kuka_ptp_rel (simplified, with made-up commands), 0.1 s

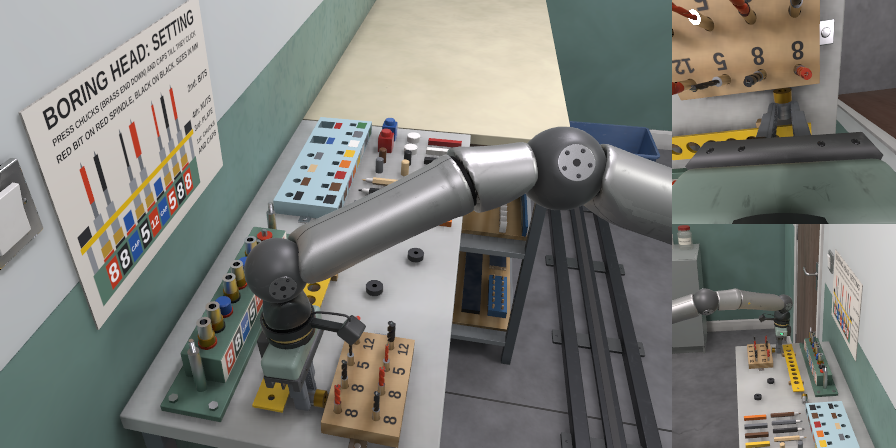R joints 5 68 43 53 -39 77 -149, 696 146 837, -11 0 -99, 4 100 0, 19. Torso joints 481. Base. Camera 524 651 1515, 19 -79 -59, -97 -22 -2

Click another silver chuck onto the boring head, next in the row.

PTP_REL {A1 0.12, A2 -0.59, A3 0.01, A4 -0.04, A5 0.35, A6 0.25, A7 0.77}
GRIP(0.1)
